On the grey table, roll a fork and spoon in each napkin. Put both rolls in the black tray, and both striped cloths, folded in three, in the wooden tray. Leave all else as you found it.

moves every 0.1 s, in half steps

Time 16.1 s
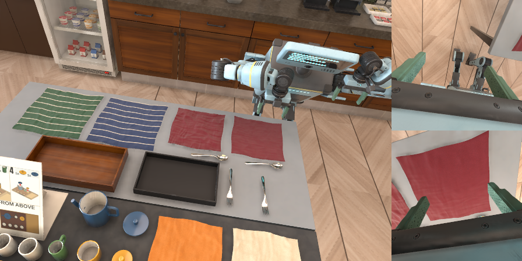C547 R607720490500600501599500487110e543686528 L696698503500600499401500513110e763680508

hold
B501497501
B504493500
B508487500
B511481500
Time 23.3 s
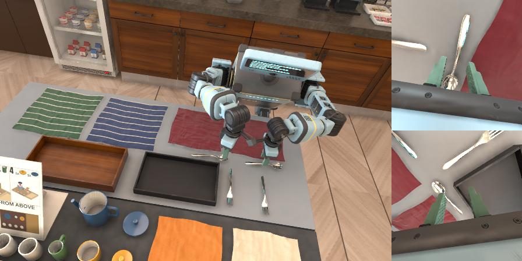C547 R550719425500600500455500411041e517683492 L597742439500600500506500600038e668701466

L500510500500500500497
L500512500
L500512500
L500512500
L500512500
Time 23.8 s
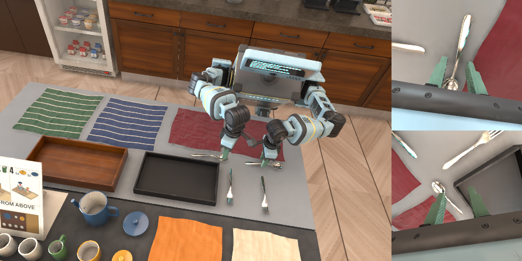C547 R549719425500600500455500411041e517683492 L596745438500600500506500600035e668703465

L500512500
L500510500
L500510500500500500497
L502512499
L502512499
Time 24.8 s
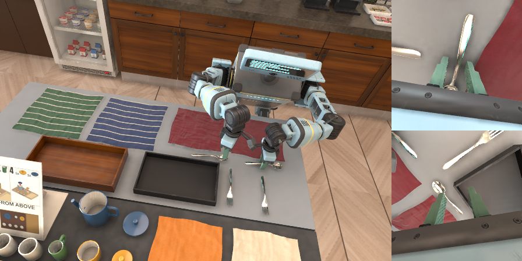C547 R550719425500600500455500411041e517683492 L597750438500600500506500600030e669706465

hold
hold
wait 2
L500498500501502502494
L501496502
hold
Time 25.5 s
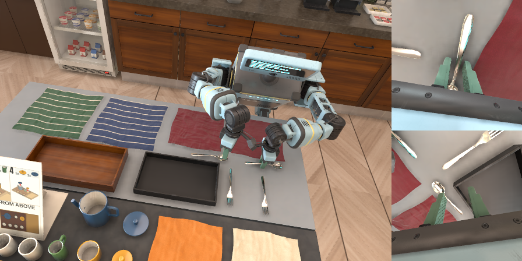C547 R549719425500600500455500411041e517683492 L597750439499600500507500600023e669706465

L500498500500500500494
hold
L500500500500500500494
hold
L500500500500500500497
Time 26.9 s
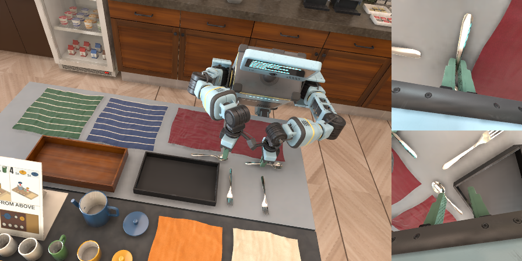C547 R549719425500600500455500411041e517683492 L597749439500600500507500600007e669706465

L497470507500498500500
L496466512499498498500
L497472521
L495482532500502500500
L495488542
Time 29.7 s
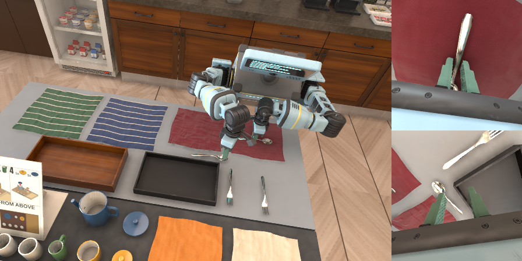C547 R549719425500600500455500411041e517683492 L592749476500600500511500599016e668703465

L500500500500500500508
L500500500
R503502498498506501500 L502488499500502500507
R510504490496518501500 L504470499
R519506485494526499500 L508456497500500500504
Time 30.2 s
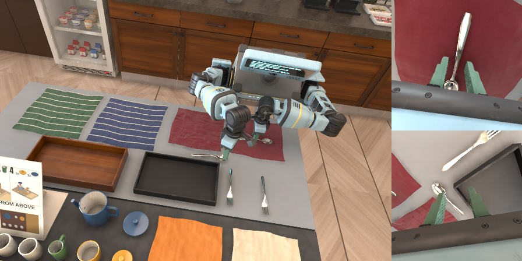C547 R551719424500600499450499414041e518683492 L592746476500600500512500599031e668701466

R524508481494530499500 L511454495
R527510479494530499500 L519460489
R531512479492530498500 L530468484
R534512479492532498500 L540474480500500500503e539484505
R535510481493530497500 L550478478
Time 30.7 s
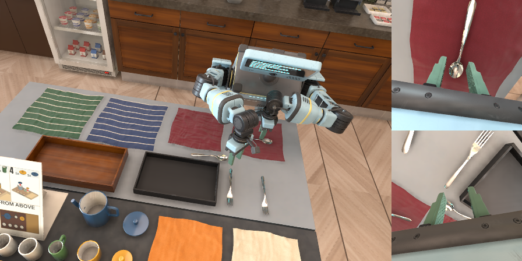C547 R558722418500600492427495432041e524684490 L599735473500600500511500599038e675697467

R537510480493530497500 L556482476
R539514478492530498500 L560486474
R540514480492530498500 L558488472
R541514482493530497500 L557492473
R542518483492530496497 L554496476500500500503
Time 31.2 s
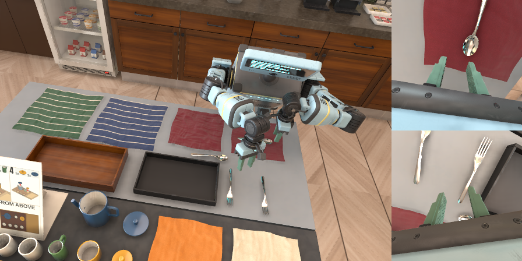C547 R569726413499599486410493457041e532685487 L615732466500600500511500599038e690698469

R545520484492530496500 L550498478
R548520484492530496500 L546500478e542502512
R548522484494530495500 L546500478
R550526485493530493500 L547500480e539500515
R551530487491530494500 L546502478e537490518
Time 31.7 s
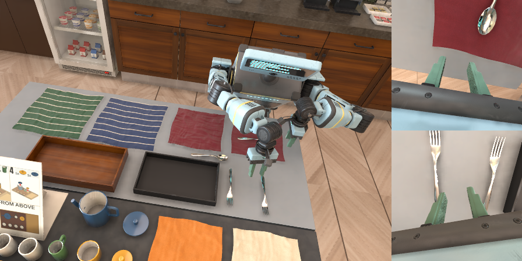C547 R582732409499598479401495485038e542688485 L628731460499600500511500599041e702699472

R550528488492528496497 L544500480e538488520
R547526487494526495500 L541498482e534494518
R539522490495522496500 L533500485e522500511
R527516494496514498500 L521502488e513506505
R515508497499508498500 L511500495
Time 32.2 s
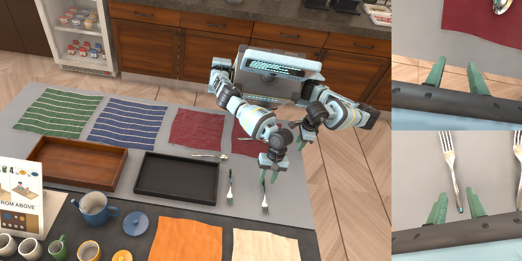C547 R594738406497597474400499507035e551692483 L638731455499600500511501599041e710698476

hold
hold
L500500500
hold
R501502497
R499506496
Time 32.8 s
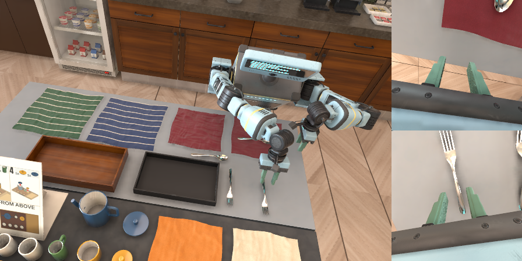C547 R594739405497597475400499509035e553692483 L639731455500600499511501599041e710698476

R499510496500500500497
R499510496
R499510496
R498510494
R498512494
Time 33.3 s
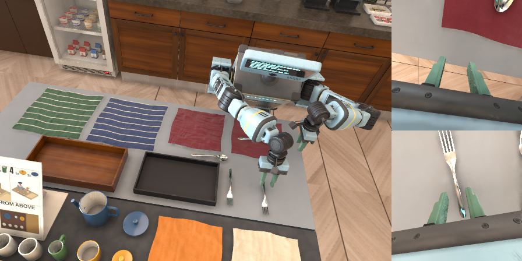C547 R594742404497597475400499509032e554694483 L639731455500600499511501599041e710698476

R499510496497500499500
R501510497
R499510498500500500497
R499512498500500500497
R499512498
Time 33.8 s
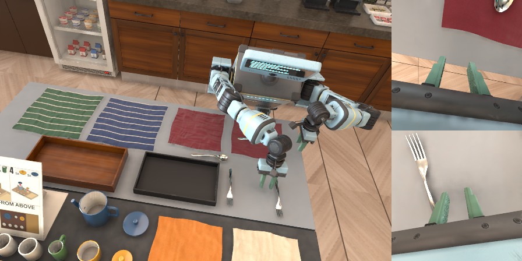C547 R594745403497596474400499509029e553696482 L639731455500600500511501599041e710698476

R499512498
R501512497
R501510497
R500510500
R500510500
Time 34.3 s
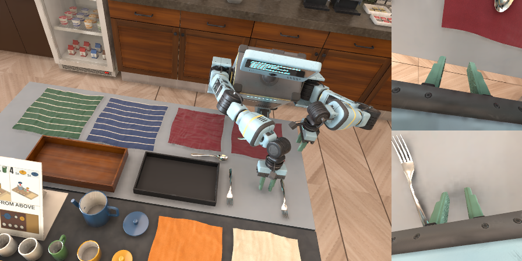C547 R594748403497596474400499509029e552697482 L639731455500600500511501599041e710698476

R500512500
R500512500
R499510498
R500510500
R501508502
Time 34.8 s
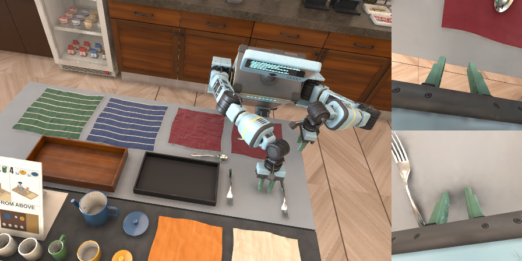C547 R594751403497596474400499509029e552698481 L639731455500600499511501599041e710698476

R500504500
hold
hold
R498490504502498499500 L501500497500502500500
R494478509503496501500 L498500494502506499500
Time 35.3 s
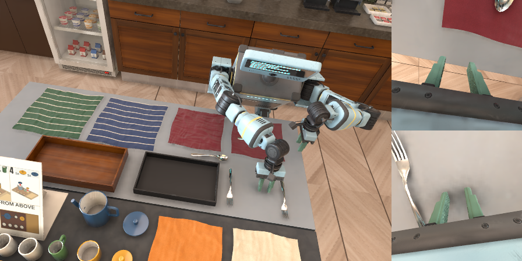C547 R593750403498597474400500508029e551698481 L639731454500600500513500599041e710698476

R489464515501494502500 L497500488502510499500
R483454521504492502500e477460513 L498500482500514500500
R478454525505486504500e470464513 L497500478500520500500
R475460527505480504500e460470513 L496500473499524498500
R469468526505474504500 L495500467497528499500
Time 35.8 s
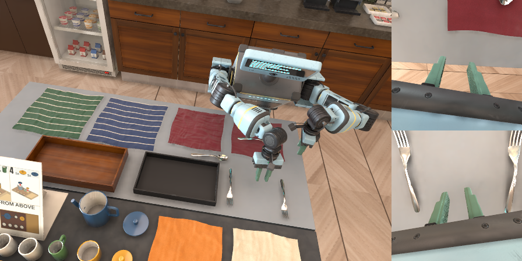C547 R588739410498597477400497494029e544689484 L638731448501600500530500595041e707699475

R465472526506472505500 L493502466497530499500
R465474526506472505500 L491502462497530499500
R462476526506472505500 L488500462496530501500
R461478524505472504500 L487500460496530501500
R459480525507470503500 L487500460497532499500
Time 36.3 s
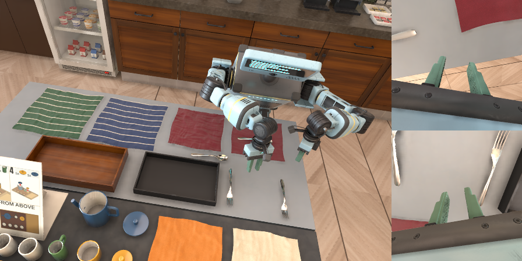C547 R577732417499598482406493466029e532685487 L635732438500600497557502582041e702700472

R459484525508470504500 L487500460496532498500
R459488525506472505500 L485500460494530499500
R460490527506472505500 L485500460497530499500e473496492
R460492527506472505500 L486500461497530499500e478492496
R462496529505470504500e455514509 L485500464497530499500e477498494
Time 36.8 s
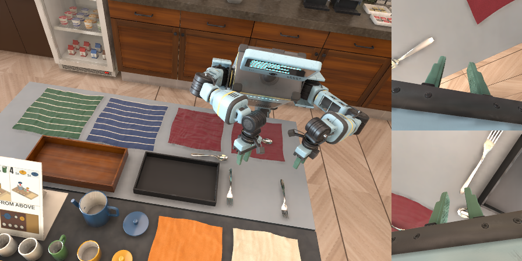C547 R566729424499599487420492441029e520683491 L631731427500600494578504562041e694700469

R464498529504470502503 L486502466497530499497e477500494
R464502529504472502500 L485506467496530498500e473502492
R465498531507470503500 L485504467496530498500e475502495
R465500531507470503500 L483506468496530498500
R467502533506470501503 L483508468496528498500
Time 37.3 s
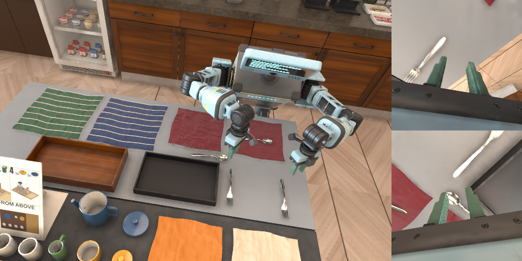C547 R557729433500600492440493420036e508685495 L626733418500600491593503537038e686700467

R465502534506470501500 L481512469496528498500
R465500534506470501500 L481512469496530498500
R468500534504470502500 L480514470498530497500
R467500537504470502503 L480514470498530497497
R467500537506470501500 L478516471496530498500
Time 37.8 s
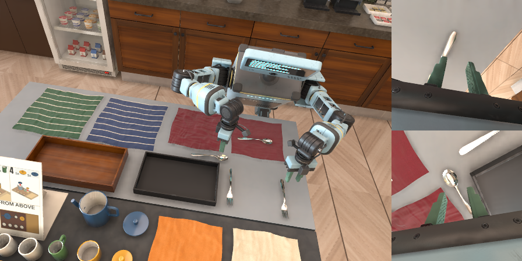C547 R547729443501600496466496406038e498688501 L621736409500599489600501509035e677702466

R469500536506470501500 L478516471496528498500
R471500532506472501500 L479516473496526498500
R474500530506476501500 L481514476496524498500
R481500522503482501500 L487510485499516498500
R489500515501488502500 L492506491499510498500
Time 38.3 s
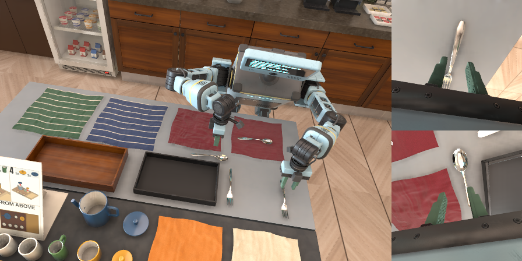C547 R540729450500600500488500401038e490690507 L616740403499599487599499488035e668704465

L497504495
hold
hold
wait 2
L498502497
L495506496
